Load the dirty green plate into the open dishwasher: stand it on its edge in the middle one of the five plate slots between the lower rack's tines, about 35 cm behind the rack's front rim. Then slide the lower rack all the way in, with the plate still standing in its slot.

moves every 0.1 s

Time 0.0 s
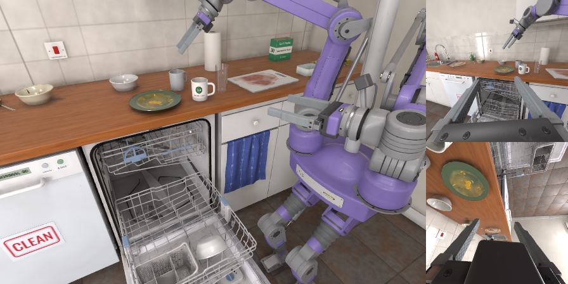C533 R469550477434574487519500402080e606528462 L540561383428507569568496573080e651530416

hold
R500502501501500500500
R500504502503499501496
R500509504506499502500
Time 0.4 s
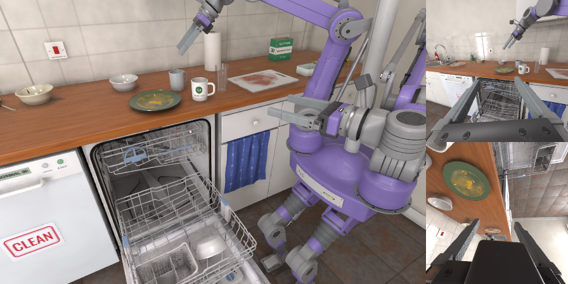C533 R469551478434574489520503402080e606528462 L540561383428507569568496573080e651530416

R501514507509498503492
R501519509512497504500
R500523511515496504495
R500524512516496505500
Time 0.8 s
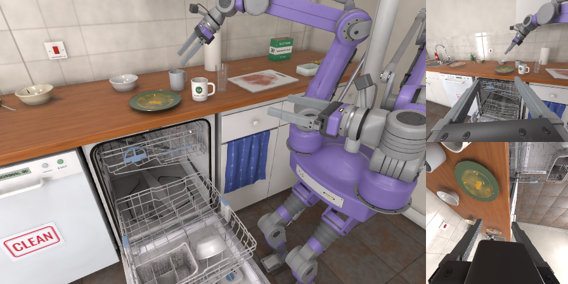C533 R469560482430571499524523406067e612529461 L540561383428507569568496573080e651530416

R500525512516495505496
R501525512517495505500
R501524512517495505496
R500524512516495505500
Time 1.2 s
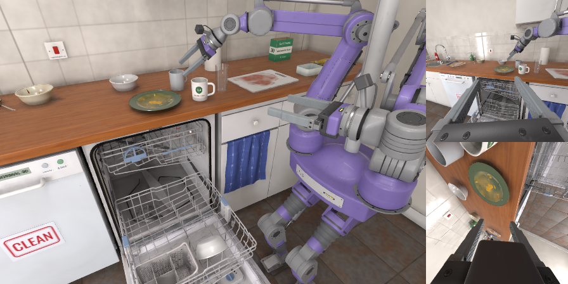C533 R469571488423563511528548417059e618530461 L540561383428507569568496573080e651530416

R500524512516494505495
R500523512516494505500
R500523511516495505496
R500523511516495505500
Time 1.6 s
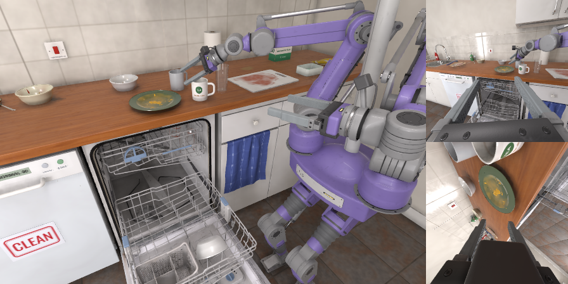C533 R469581492417553518530568433050e621531461 L540561383428507569568496573080e651530416

R500523511516494505496
R501523511516494504500
R501523511517495504496
R500523510517495504500
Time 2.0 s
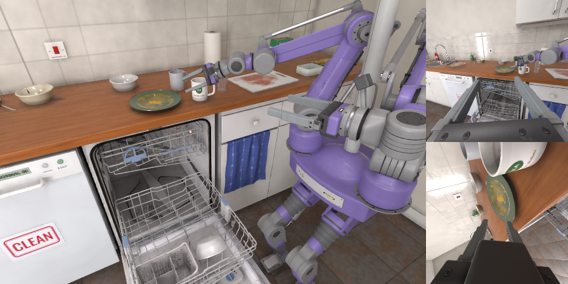C533 R469592497412542523529585455042e620531461 L540561383428507569568496573080e651530416

R500523510516495504492
R501523511516495504500
R501523510517495504500
R500521509515496503500
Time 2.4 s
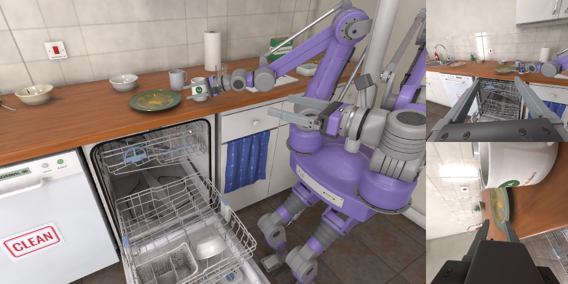C533 R469602501408530525525595480034e610529462 L540561383428507569568496573080e651530416

R500518508513497502500
R501513506510498502500
R501508504506498501500
R501505502503499500500
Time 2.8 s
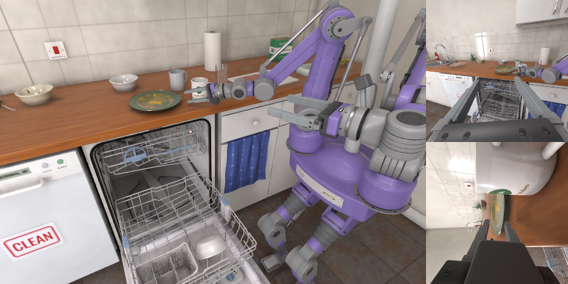C533 R469607504406524525523597493034e600528464 L540561383428507569568496573080e651530416

hold
hold
R499500500
R497502501
R493504502
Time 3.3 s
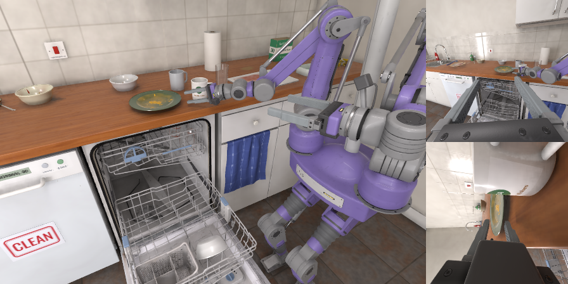C533 R469607504406524525523597494034e599528464 L540561383428507569568496573080e651530416

R488507504
R483509505
R482508505
R483506505
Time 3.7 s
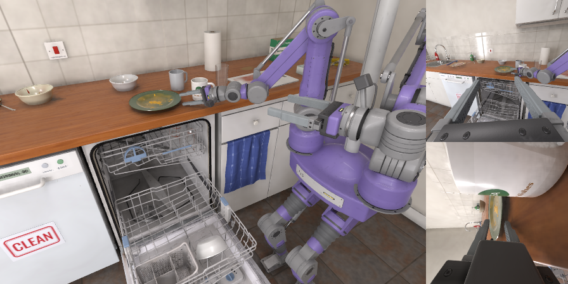C533 R463610506406524525523597494034e589528467 L540561383428507569568496573080e651530416

R484503504
R485501504
R486501504
R487501504
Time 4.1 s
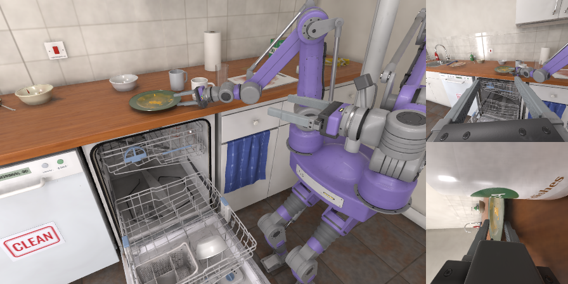C533 R456611507406524525523597493034e582529468 L540561383428507569568496573080e651530416

R490500503
R494500502500500500466
hold
R499499500
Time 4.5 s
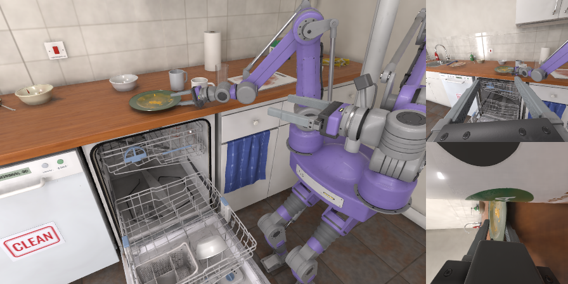C533 R453612508406524525524597494034e579530469 L540561383428507569568496573080e651530416

hold
R499499500
R499498500
R500496500
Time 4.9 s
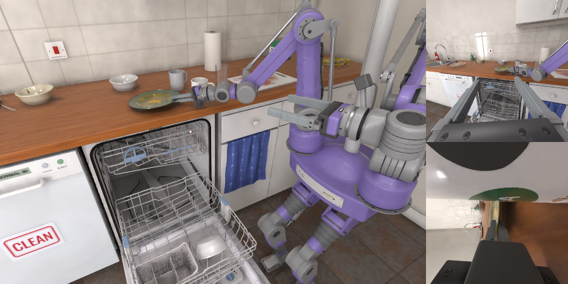C533 R453611508407525525524597493004e580529469 L540561383428507569568496573080e651530416

R501491500
R503485499
R506478499
R508473499
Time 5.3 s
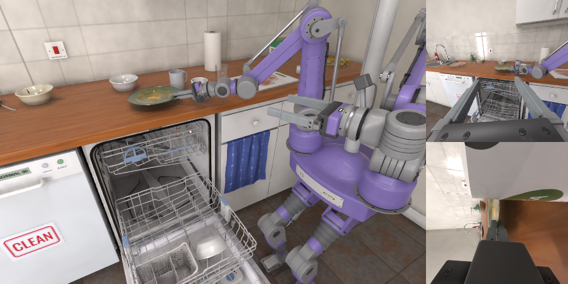C533 R454606508407526525526596493004e587528467 L540561383428507569568496573080e651530416

R508475499
R507480498
R504488499
R502495500
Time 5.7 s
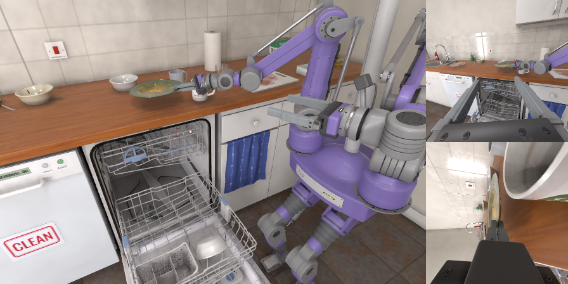C533 R456598507407526525525596493004e596528465 L540561383428507569569496573080e651530416

hold
R500499501501500503500
hold
hold
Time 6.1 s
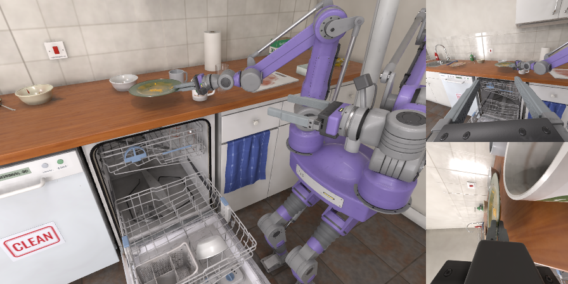C533 R456598507407525525524597493004e596528465 L540561383428507569568496573080e651530416

R502496496502499501500
R504493491503498499500
R508490485505496496500
R510486479507494494500
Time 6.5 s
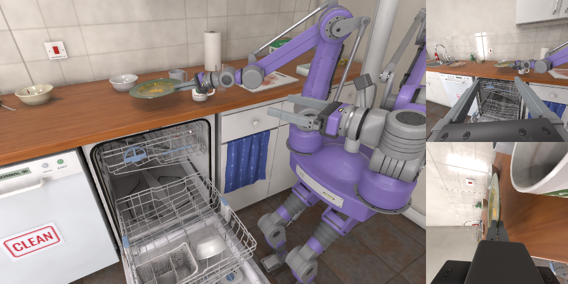C533 R458596504407529523529596498004e601528464 L540561383428507569568496573080e651530416

R512483473508493492500
R514480470510492490500
R515479468511491490500
R516480468511491490500
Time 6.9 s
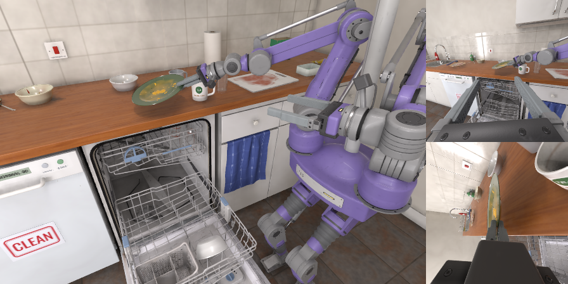C533 R464588491411543517545588516004e617530463 L540561383428507569569496573080e651530416

R515482469511491491500
R514485471511490491500
R512490472511490491500
R511494474511490492500
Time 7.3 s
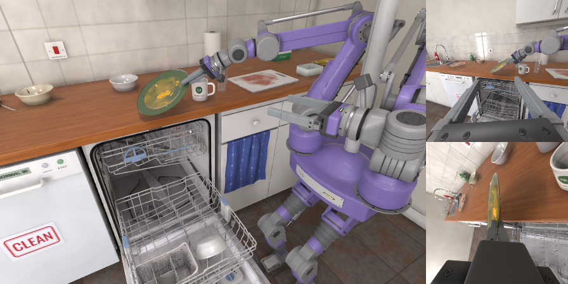C533 R471583478418555513556575537004e625531467 L540561383428507569569496573080e651530416

R510498476510489493500
R510501477510488492500
R511502478511488492500
R510502478511488493500
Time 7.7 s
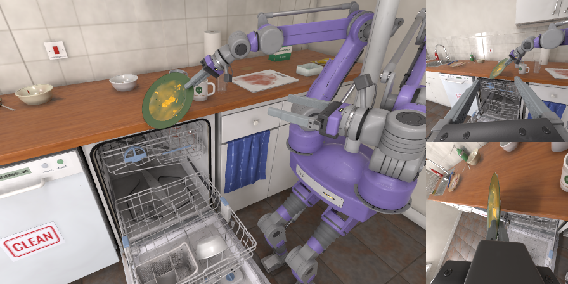C533 R475583468425565508557558558004e626531471 L540561383428507569568496573080e651530416

R510502478510487494500
R510502478510487494500
R510504480511488494500
R508508483511488494500
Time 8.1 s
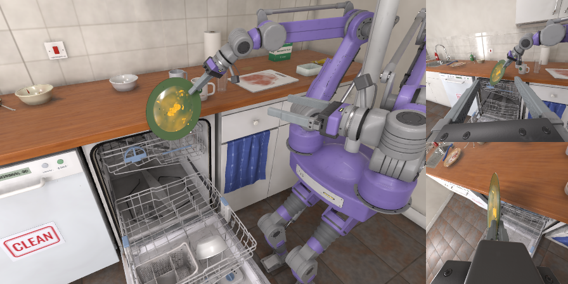C533 R480585458432573506550541576004e624531476 L540561383428507569568496573080e651530416

R505517488510487494500
R501526494511487495500
R498535500511486495500
R496541503511486495500
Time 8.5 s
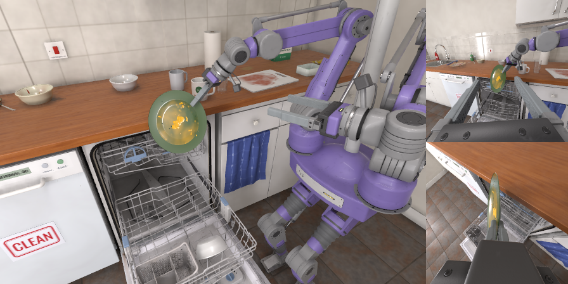C533 R481596455439579505536522591004e619529475 L540561383428507569568496573080e651530416

R496544506510486496500
R495544506510486496500
R496544506510486496500
R495543505509486496500
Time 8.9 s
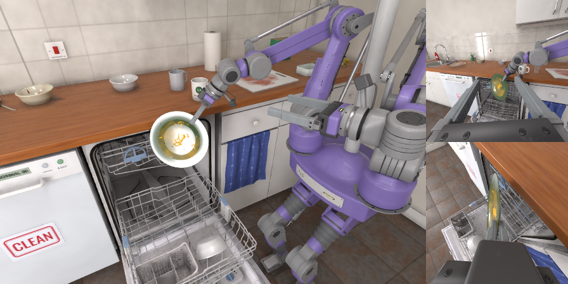C533 R479617457444583505516505599004e608528472 L540561383428507569568496573080e651530416

R495543505509485496500
R495544506509485496500
R496544506508484496500
R496543505508484496500
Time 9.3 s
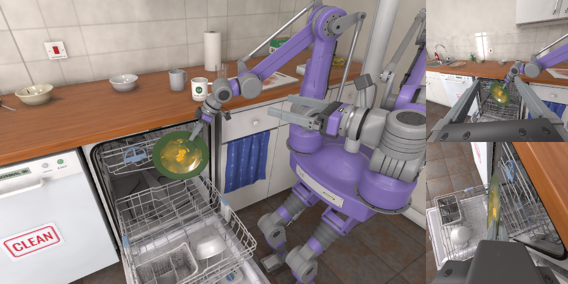C533 R476637460450586504492491599004e592528468 L540561383428507569568496573080e651530416

R495543505507484496500
R496542505507484496500
R496537505506486497500
R497531504505488497500
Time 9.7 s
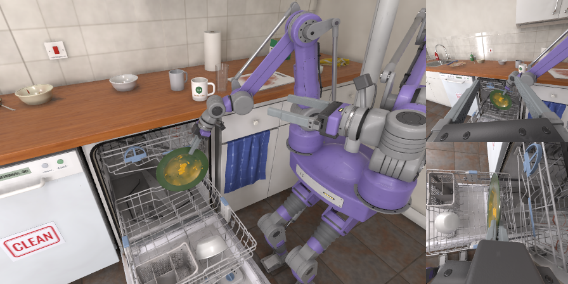C533 R474656462455589502468482593004e573532466 L540561383428507569568496573080e651530416

R498522502503492498500
R499512501502495500500
R500504501
hold
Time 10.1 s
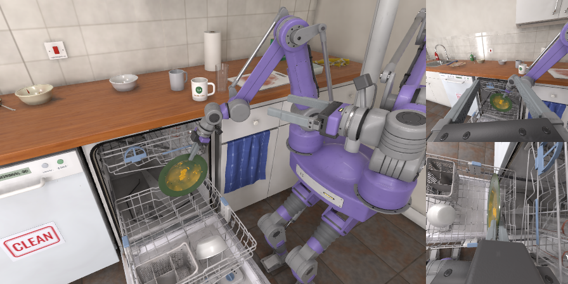C533 R473663463457590501460480589004e565534465 L540561383428507569568496573080e651530416

R500499500500500500500
hold
R500498499499500500500
hold
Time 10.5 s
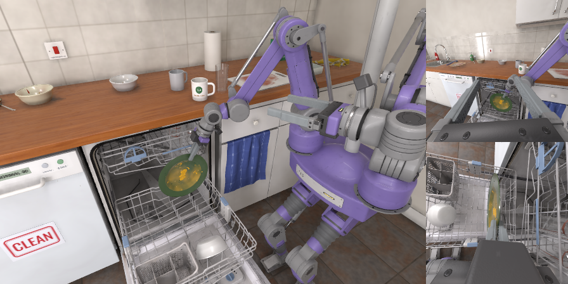C533 R473663463458591501459481589004e565535465 L540561383428507569568496573080e651530416

hold
R501499500
R501504500e501505500 L500505500e500505500
R501512500e502513500 L501514500e500512500
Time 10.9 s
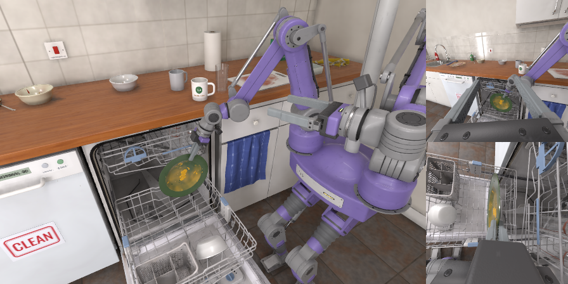C533 R473664463458591501460481589004e565535465 L540562383428507569568496573080e651531416

R501519501e501519500 L501521500e500518500
R500523500e498522500 L501524500e499519499
R499524500e497522499 L500524500e499519499
R499520499e500520500 L499521500e499519499
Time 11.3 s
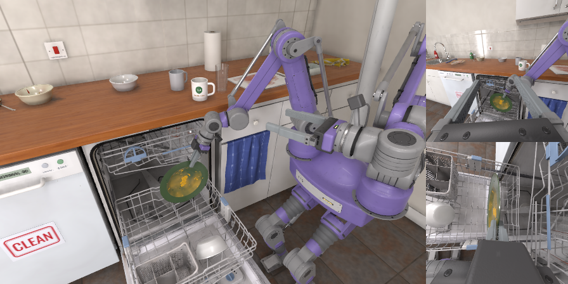C533 R473674463458591501459481589004e564545465 L540572383428507569568496573080e651539416

R500513500e507517500 L500515500e500520501
Re507510500 Le501513502
hold
hold
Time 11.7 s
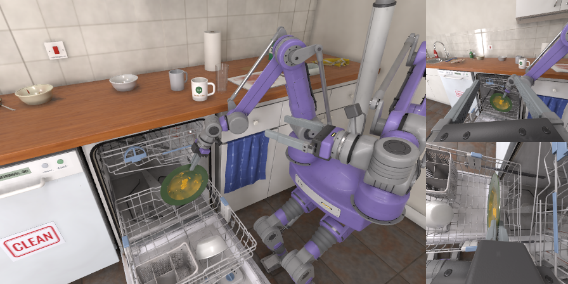C533 R474678463458591500460481589004e566549465 L541575383428507569569496573080e651545417

hold
L500501500
R500499499
R500503499
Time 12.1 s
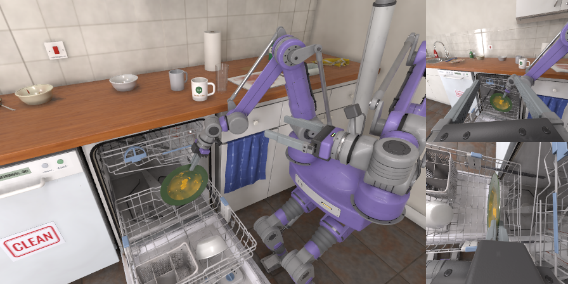C533 R473678463458591501460481589004e566549465 L540576383428507569568496573080e651544416

R500509499
R499518500
R499525499
R499529499
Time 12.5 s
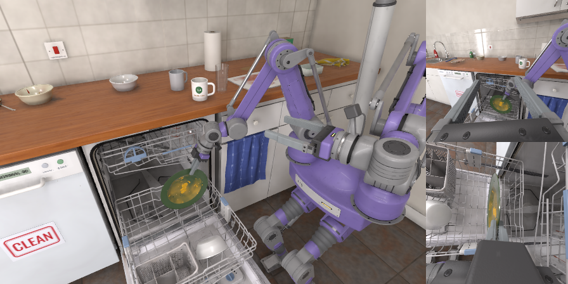C533 R473686462458591501460481589004e558553464 L540576383428507569568496573080e651544416

R500530498
R501529498
R502528498
R501525499
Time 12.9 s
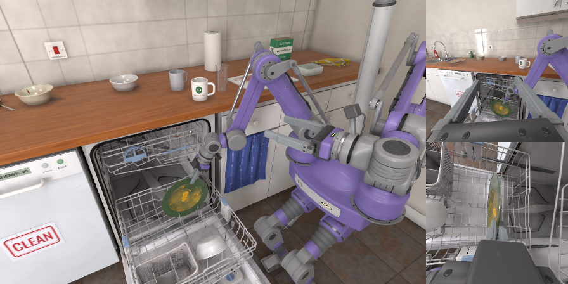C533 R473699462458591501460481589004e546562463 L540576383428507569568496573080e651544416

R501522499
R501519499
R501517500
R500516500
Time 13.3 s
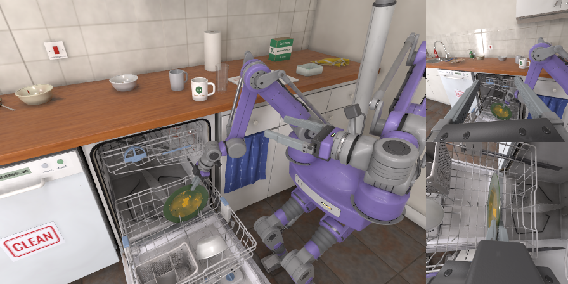C533 R473709462458591501459481589004e538570462 L540576383428507569568496573080e651544416

R500514500
R500510500
R500506500
hold
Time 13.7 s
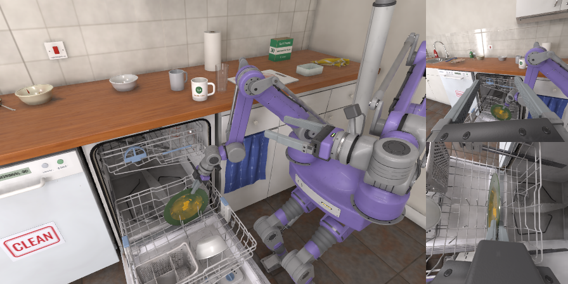C533 R473714461458591500460481589004e534574461 L540576383428507569568496573080e651544416

hold
hold
R500501500501500499540
hold
hold
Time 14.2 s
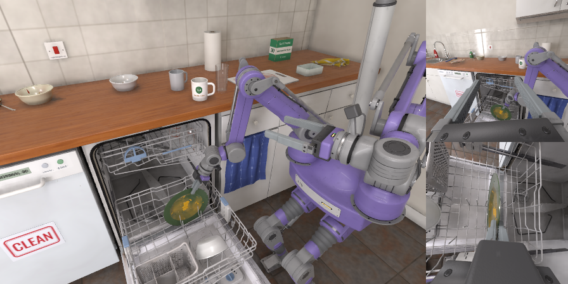C533 R473714461458591501459480589005e534574461 L540576383428507569568496573080e651544416

hold
hold
hold
hold
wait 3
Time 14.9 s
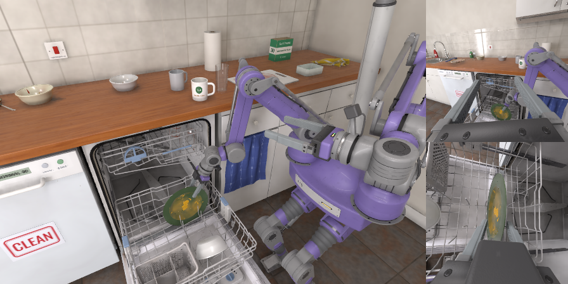C533 R473714461458591501459480589044e534574461 L540576383428507569568496573080e651544416

R502496500
R505491500
R508484499
R510480497499501501500
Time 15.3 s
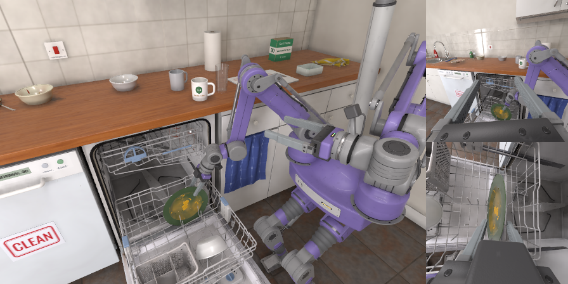C533 R475710461458591501459480589044e537571461 L540576383428507569568496573080e651544416

R513481490499504501500
R514486480499506502493
R513495468498509503500
R513503459498512503488
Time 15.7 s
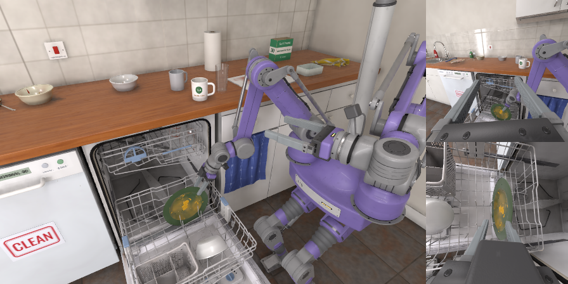C533 R481705453456590503468481593037e544565457 L540576383428507569568496573080e651544416

R513507454498514503500
R513509452497514504495
R514509452497515504500
R514509452497515504495
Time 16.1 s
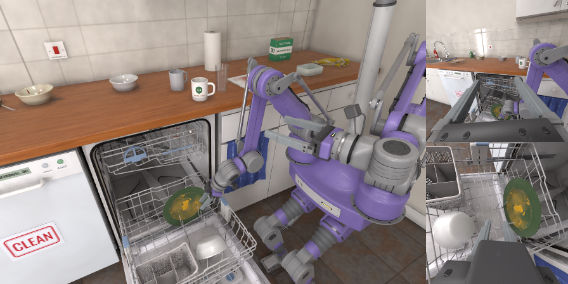C533 R487708433452587510490483598027e545570443 L540576383428507569568496573080e651544416

R514510452497515504500
R514510452496515504494
R514509452496514504500
R514509452497514504484
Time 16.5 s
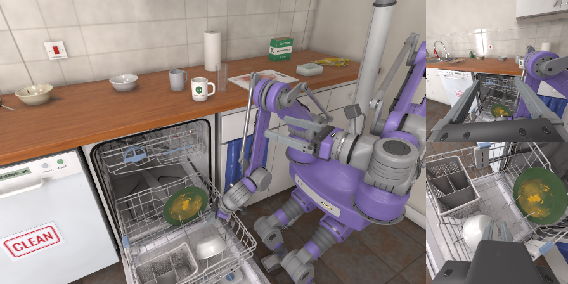C533 R493712412450585517513488599016e548576430 L540576383428507569568496573080e651544416

R514510452497515504500
R514510452497515504500
R514509452497514504500
R514510453497514504500
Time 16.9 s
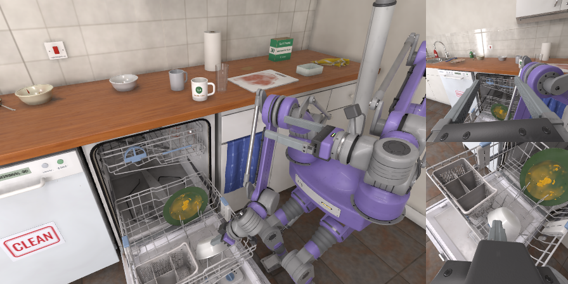C533 R500716391449582524535494594000e553584417 L540576383428507569568496573080e651544416

R513512456497514503500
R512515460497512503500
R509522469498509502500
R506528481499506502500
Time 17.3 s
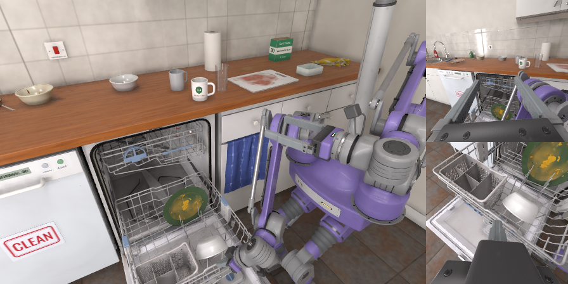C533 R505723374450581531551499586000e557596407 L540576383428507569568496573080e651544416

R501530493
R498527502
R497519505 L500500500
R498511505
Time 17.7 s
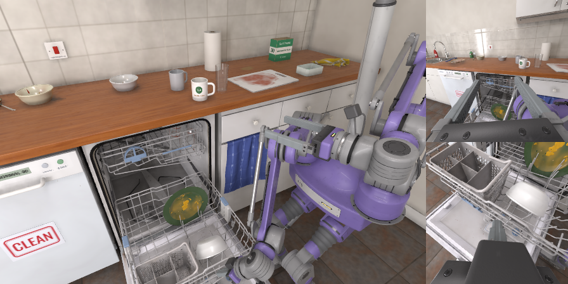C533 R505734373450581532553500585000e556607404 L540576383428507569568496573080e651544416

R499505503
hold
hold
R499499502
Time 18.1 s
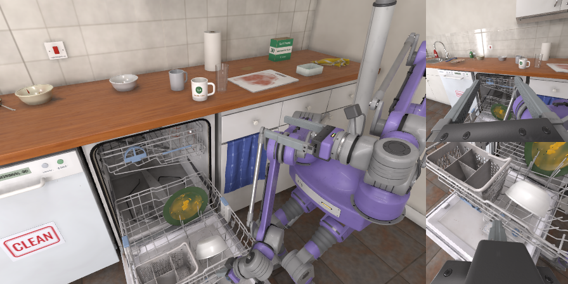C533 R504736374450581531553500585000e556608404 L540576383428507569568496573080e651544416

R498499504
R496500508
R494500512
R491500516
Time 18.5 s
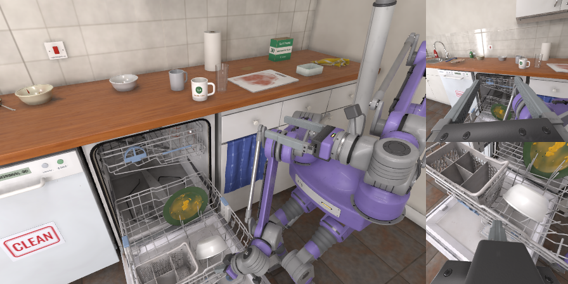C533 R502735378450581531553500585000e554607405 L540576383428507569568496573080e651544416

R490500520
R487500525
R484500533
R481500538
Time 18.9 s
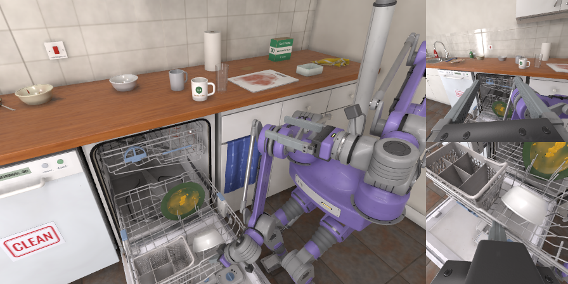C533 R496736389450581531553500585000e550605409 L540576383428507569568496573080e651544416

R479500542
R476500546
R475499548
R475499550
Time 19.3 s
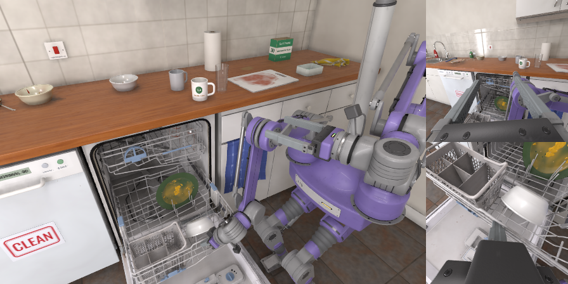C533 R486736408450581531553500585000e542603417 L540576383428507569568496573080e651544416

R475499550
R475499549
R475499549
R475499549
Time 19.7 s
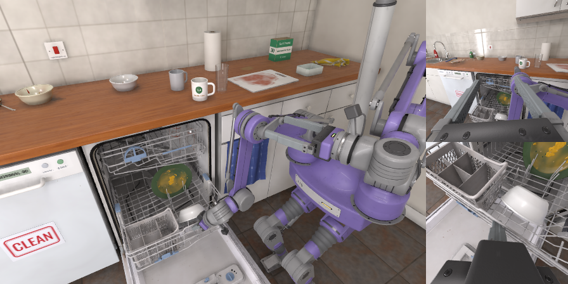C533 R476736428450581531553500585000e533602428 L540576383428507569568496573080e651544416

R475499549
R475499549
R475499550
R475498550
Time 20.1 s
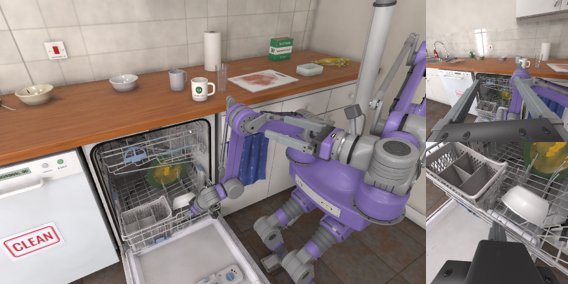C533 R465736449450581531553500585000e526602440 L540576383428507569568496573080e651544416

R475498549
R476498548
R477498547
R479498543
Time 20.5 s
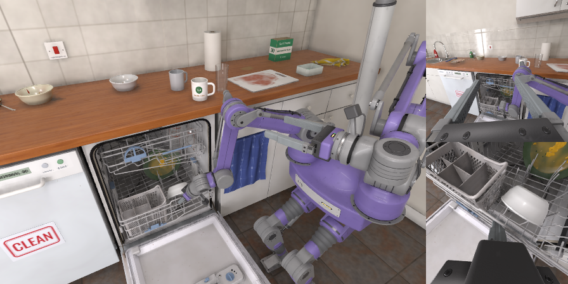C533 R454736468450581531553500585000e521602452 L540576383428507569568496573080e651544416

R481498539
R484498533
R486498528
R489498523
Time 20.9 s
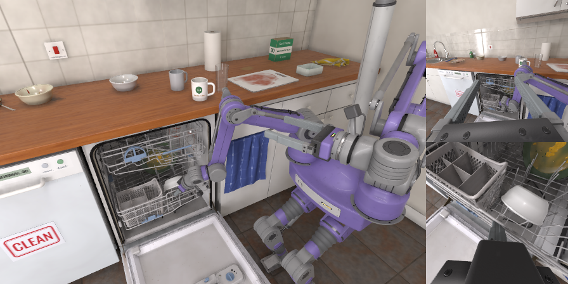C533 R448736481450581531553500585000e519603461 L540576383428507569568496573080e651544416

R490498520
R492498517
R493498515
R495498511
